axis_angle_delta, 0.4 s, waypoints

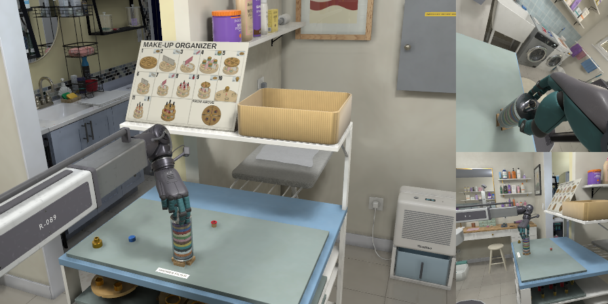R 666 -56 161, 0 -1 -100, -58 -82 1, 50, tips 15 14 122, 24 78 123, 6 79 123, -8 29 64, -17 31 57. Base. Camera -277 -718 775, 83 44 -35, 46 -89 -4

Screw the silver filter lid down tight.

position: 0.0 0.0 0.0; rotation: 0.33 0.90 0.28 0.2; gripper: 5.4; thumb: 0.0 -0.3 0.0; index: 0.0 0.2 0.0; middle: 0.0 0.3 0.0; ring: 0.0 0.0 -0.1; little: 0.1 0.0 0.1
base: 0.0 0.0 0.0
